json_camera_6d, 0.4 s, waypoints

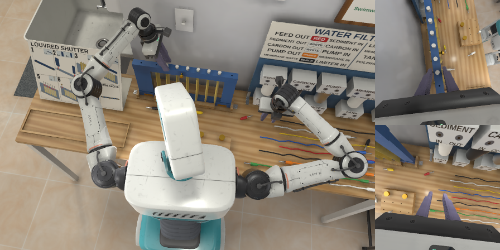R 331 -27 1252, 2 27 96, 99 15 -6, 34. L -87 -254 1276, 31 44 84, -16 90 -41, 34. Base. Camera 2106, 0 -42 -91
{"right": {"position": [0.331, -0.027, 1.252], "rotation": [0.161, -0.951, 0.265, 0.987, 0.150, -0.061], "gripper": 0.034}, "left": {"position": [-0.087, -0.254, 1.276], "rotation": [0.937, 0.012, -0.348, -0.165, 0.896, -0.412], "gripper": 0.034}, "base": [0.000, 0.000, 0.000]}

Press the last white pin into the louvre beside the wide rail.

{"right": {"position": [0.331, -0.028, 1.252], "rotation": [0.161, -0.951, 0.264, 0.987, 0.150, -0.061], "gripper": 0.034}, "left": {"position": [-0.088, -0.257, 1.270], "rotation": [0.938, 0.013, -0.345, -0.164, 0.897, -0.411], "gripper": 0.034}, "base": [0.000, 0.000, 0.000]}
